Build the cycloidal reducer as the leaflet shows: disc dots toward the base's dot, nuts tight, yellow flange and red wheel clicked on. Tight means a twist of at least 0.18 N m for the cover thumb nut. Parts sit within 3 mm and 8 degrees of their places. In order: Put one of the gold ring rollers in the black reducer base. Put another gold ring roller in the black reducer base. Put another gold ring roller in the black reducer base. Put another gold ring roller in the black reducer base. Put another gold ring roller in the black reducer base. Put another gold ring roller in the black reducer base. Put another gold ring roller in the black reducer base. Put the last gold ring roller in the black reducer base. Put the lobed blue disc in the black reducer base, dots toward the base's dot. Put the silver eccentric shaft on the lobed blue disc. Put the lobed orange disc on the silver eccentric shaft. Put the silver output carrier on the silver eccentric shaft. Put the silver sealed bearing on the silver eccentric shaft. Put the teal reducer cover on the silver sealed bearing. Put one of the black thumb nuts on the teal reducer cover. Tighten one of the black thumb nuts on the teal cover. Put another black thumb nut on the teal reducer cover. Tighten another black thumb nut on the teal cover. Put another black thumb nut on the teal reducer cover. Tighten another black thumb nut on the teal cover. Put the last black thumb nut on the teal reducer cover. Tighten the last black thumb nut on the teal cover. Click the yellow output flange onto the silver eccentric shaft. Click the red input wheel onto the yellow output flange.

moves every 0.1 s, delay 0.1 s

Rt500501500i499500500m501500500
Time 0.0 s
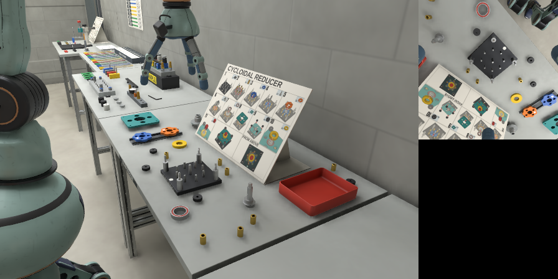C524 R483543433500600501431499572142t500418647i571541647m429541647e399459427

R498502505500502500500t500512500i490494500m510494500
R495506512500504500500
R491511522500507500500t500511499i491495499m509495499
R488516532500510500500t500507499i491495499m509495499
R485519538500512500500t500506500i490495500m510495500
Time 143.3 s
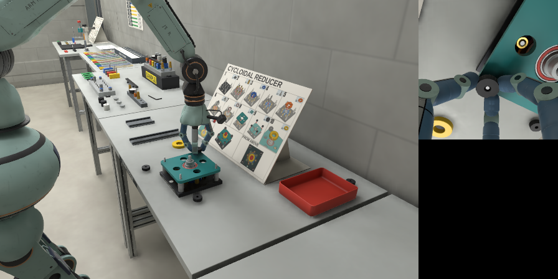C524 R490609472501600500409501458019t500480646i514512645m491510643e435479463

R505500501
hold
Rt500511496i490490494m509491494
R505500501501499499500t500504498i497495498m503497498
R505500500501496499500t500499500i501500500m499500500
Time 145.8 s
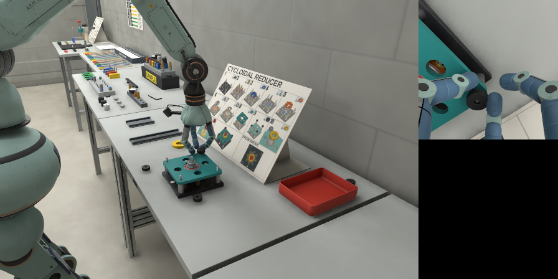C524 R490609474501600501567498574023t500479645i517514645m493513641e435480463

R500500500498441499500t500499501m497498501
R500500501498441500500t500498501m495498502
R502500500499441500500m495499501
R503501501499441500500m496501502
R503501503499441499500t500505499
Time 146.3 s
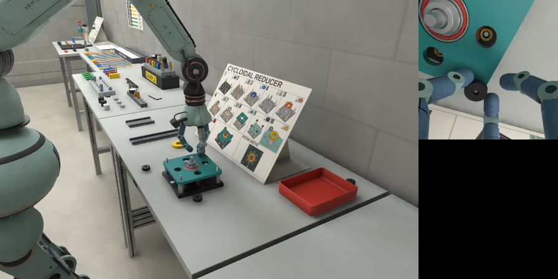C524 R491609472501600500454500589027t500472647i517514645m489510642e435479463

R501501504499440500500m499502501
R499501503499442500500t500508498
R499501502499446500500t500509498
R499501501500466500500t500509497
R499500501500487500500
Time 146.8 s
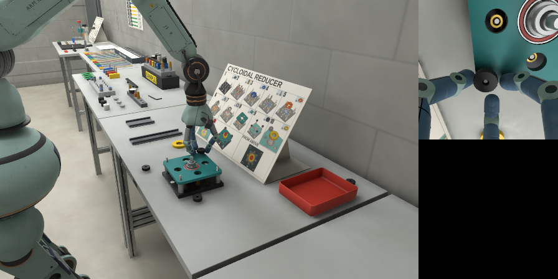C524 R491609473502600500400502505026t500476647i517514645m488512643e436480463

hold
hold
R498500499500503500500t500501500i500496502m496497504
R498501499500505500500t500499500i500496501
R498501499501512500500t500499500i499496501m498497503
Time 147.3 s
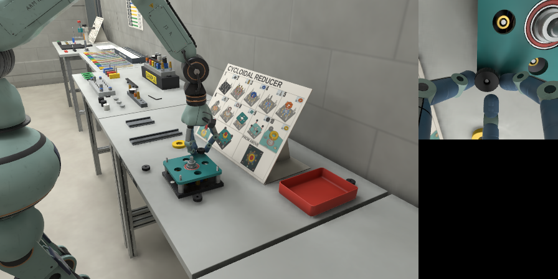C524 R491609472502600500400502501026t500476646i517512646m486511645e435480463

R499501499501522501500t500502500i500498500m500499500
R499501499501538501500t500509497i494496497m507496496
R499501499501553500500t500516494i487492492m513492491
R497501499501559500500t500520491i483490489m517490489
R496501500501559501500i487491492m512493492
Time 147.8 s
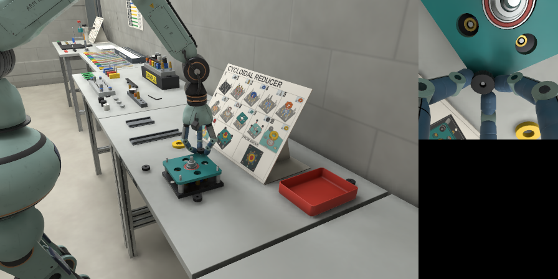C524 R492609473503600501421502561018t500474647i512509644m492505642e436480463

R494501498501561502500t500520492i486490492m508495496
R494500496501561501500i490488493
R495500498502561501500t500512495i493489494m507498496
R495500500502561501500i495489495m508498495
R495500501501560501500
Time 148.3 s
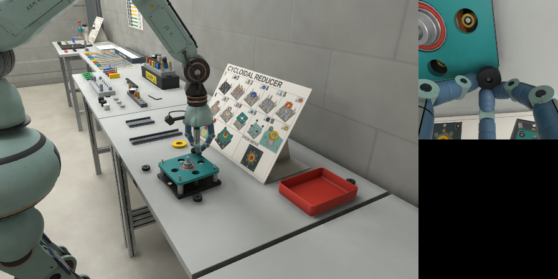C524 R492609472502600501519499598005t500482645i504508641m497500639e436480462

R495500502501561501500i495492496m504499498
R496500503502561500500t500512495i493493496m505500498
R497500504502560500500i494494496m504501499
R498500505501561500500t500509497i495494497m503502500
R498500505501560501500t500495504i511503505m487511508
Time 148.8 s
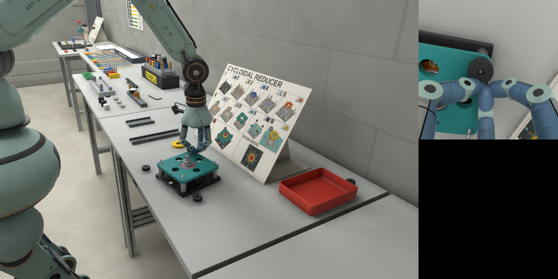C524 R491609471502600501596498526000t500487643i504506641m497498639e436480462

R498501506502561500500t500494504
R499502505501561500500t500491505
R498503504501554500500t500486506
R497503502501530500500t500484507
Rt500483507
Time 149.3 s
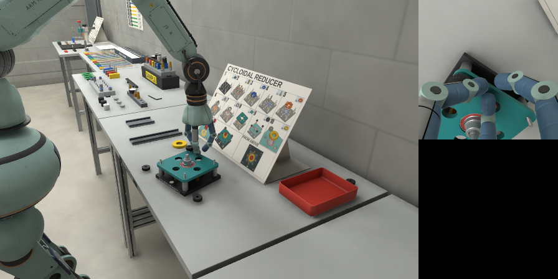C524 R492608472502600501573499432013t500491643i515509646m485509646e436479462

Rt500482506
R496503501499501501500t500481506
Rt500480506
Rt500480506
R494504501t500480505
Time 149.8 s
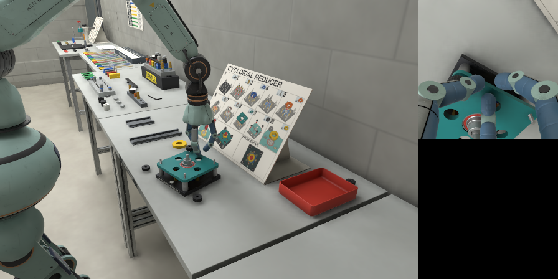C524 R492608472502600501571499430016t500487645i515509646m485509646e436480462

R499500500500500500500t500480505
Rt500480505
Rt500485504
Rt500491502
Rt500498501
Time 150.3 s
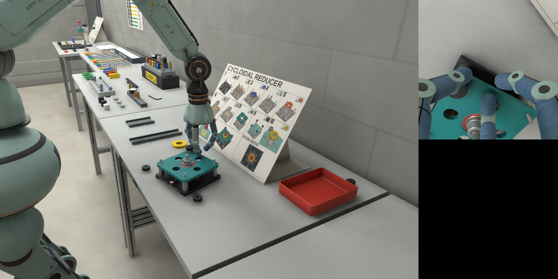C524 R493608472502600501571499430028t500469650i515509646m485509646e436480462

Rt500503500
Rt500506499
R499499500t500500498i507504500m493504500
R501497501t500500497
R502493502500497500500t500500497
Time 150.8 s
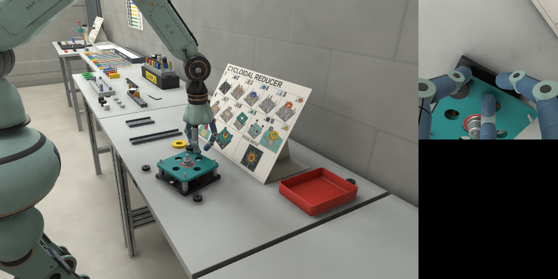C524 R493608473502600501571499430032t500469649i517510646m482510646e436480462

R501487502500491500500t500502497
R499486501499480500500t500503498
R497493500499465500500t500503499
R496498501499453500500t500503500
R496500501499448501500
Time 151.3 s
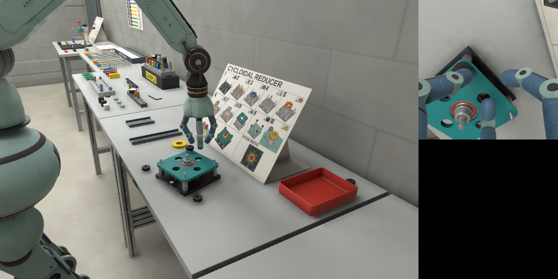C524 R492603473502600501593498464036t500472646i522513646m478513646e433477462

R496500501499446501500
R496500501499445500500
R495499501499444500500
R495499501499445500500
R495500501499445501500
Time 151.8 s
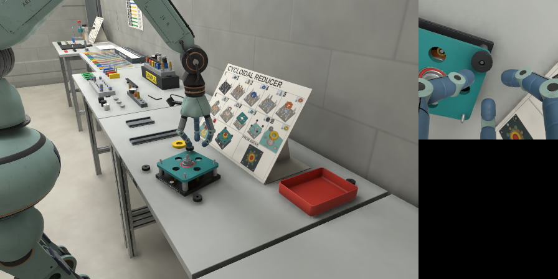C524 R490602474501600501579499562035t500474646i522513646m478513646e432476463

R496500501499446501500
R496500501499446500500
R496500500499446500500
R495500500499446501500
R495500501500446501500
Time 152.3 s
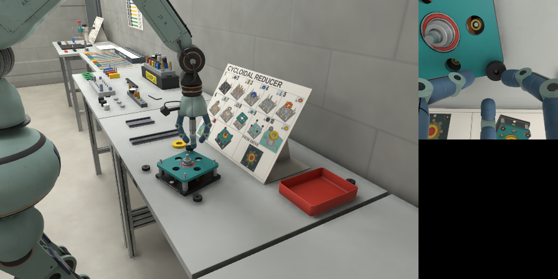C524 R487602474501600500488500599035t500474646i522513646m478513646e431475463

R496500501500445500500
R496499500500445500500
R496499501500447501500
R496500501500451501500
R496500500500458500500
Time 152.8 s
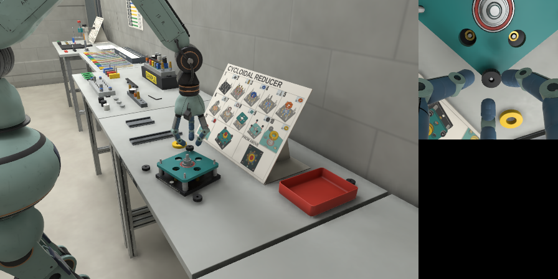C524 R485602474499600500409499542035t500474646i522513646m478513646e431474463

R497500500500470500500
R498500500500481500500
R500500500500491500500
hold
hold
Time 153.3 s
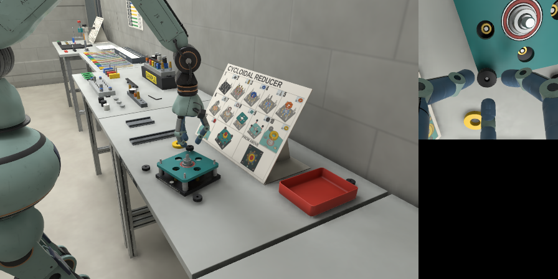C524 R484602474499600500400499502035t500474646i522513646m478513646e430473463

R500506501
R500511501
R501512501
R500511501
R500507500
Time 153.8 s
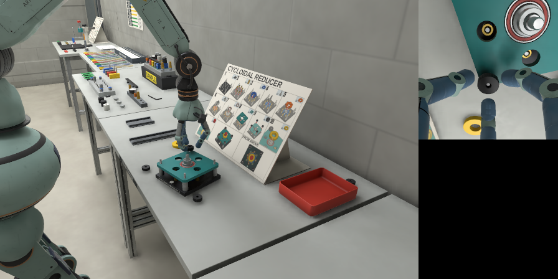C524 R484606475499600500400499502035t500474646i522513646m478513646e432475464

hold
hold
hold
R499500500500502500500t500504500i496498500m504498500
R499500500500505500500
R500500500500512500500m504498500
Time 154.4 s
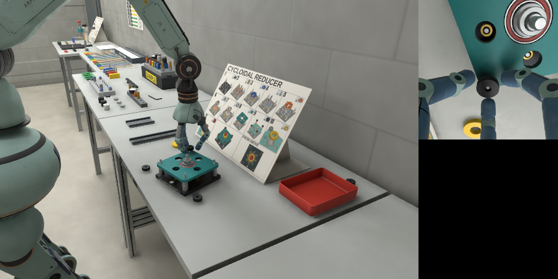C524 R484608475499600500400499505032t500476646i520512646m479512647e433476464

R500500500500521500500t500504500i496498500m504497500
R500501500500536500500i497498500m504498500
R500500500500551500500t500504500
R500500500499557500500t500502499i497498498m504498498
R500500500499559500500t500508496i489494494m511493494
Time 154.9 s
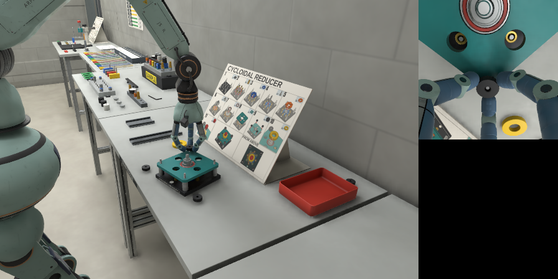C524 R484608475499600500423499564023t500480647i517509647m484510647e433476464

R500500500500558500500t500513493i482490489m518488489
R500500500500557500500t500514493i481490489m518488488
R500500500500558500500
R499499500500557500500i482491490m517488489
R499499499500558500500
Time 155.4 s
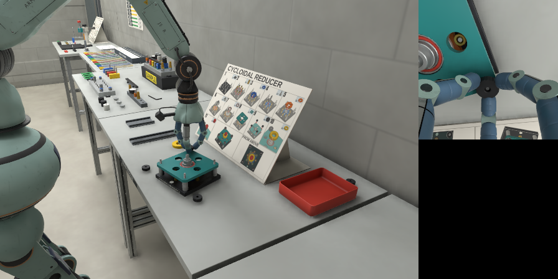C524 R484608475499600500523500597020t500481645i515508645m485509646e433477464

R499500499500558500500
R499499500500558500500
R499499500500558500500
R499500500500558500500
R499500500500558500500
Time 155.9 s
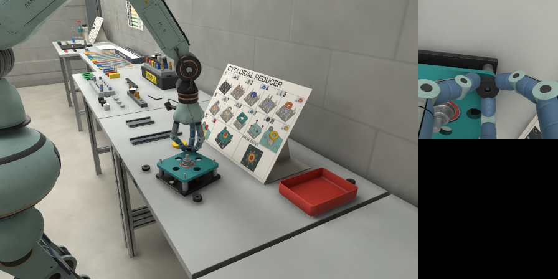C524 R484608475500600500597500524020t500482645i515509645m485509646e433477464

R499499500500558500500
R499499500500559500500
R499500500500558500500
R499500500500557500500
R499499500500558500500
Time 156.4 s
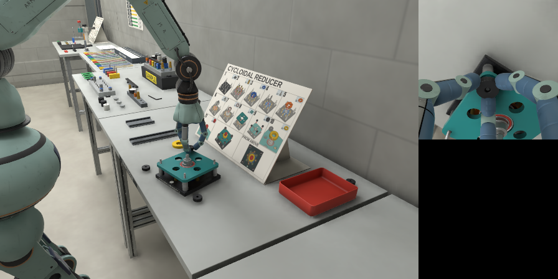C524 R484608475500600500565500424020t500482645i515509645m485509646e433477464

R499499500500558500500
R499500501500557500500
R499500501500559500500
R499499501500559500500
R499499501500557500500
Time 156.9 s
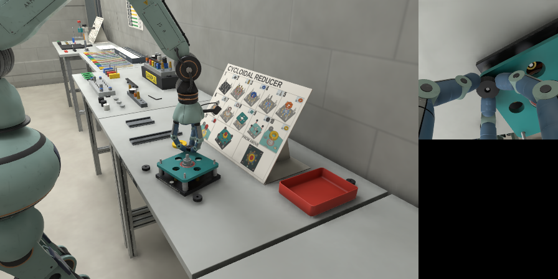C524 R484608474499600500461500408020t500482645i515509645m485509646e433477464

R500500501499557500500
R500500501499555500500
R500499501500534500500
hold
R500500500500502500500
